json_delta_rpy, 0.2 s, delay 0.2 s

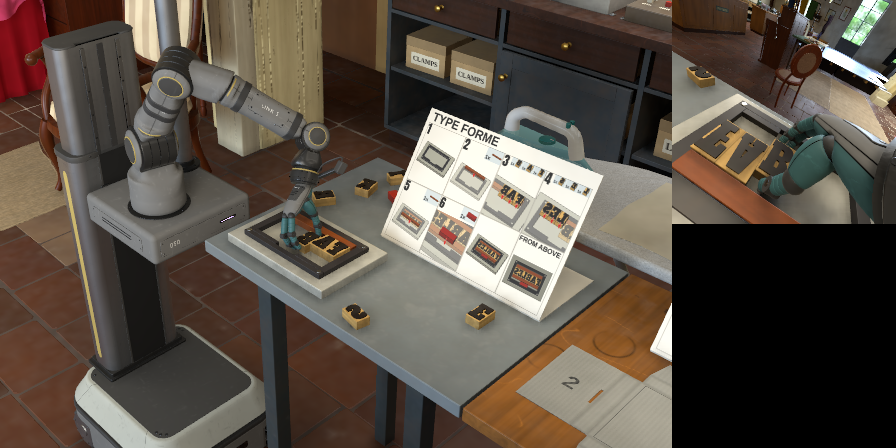R 489 85 42, 37 4 -93, 0 -100 -5, 51, tips 13 6 105, 18 69 105, 3 69 105. Base. Camera 1615 -942 1044, -60 59 -53, 70 71 0

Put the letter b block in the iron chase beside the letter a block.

{"arm": {"position": {"x": -0.1, "y": 7.8, "z": 2.0}, "rotation": {"roll": 3.5, "pitch": 1.1, "yaw": 0.1}, "grip": 0.71, "thumb": {"thumb_x": 0.0, "thumb_y": 1.2, "thumb_z": 0.0}}}
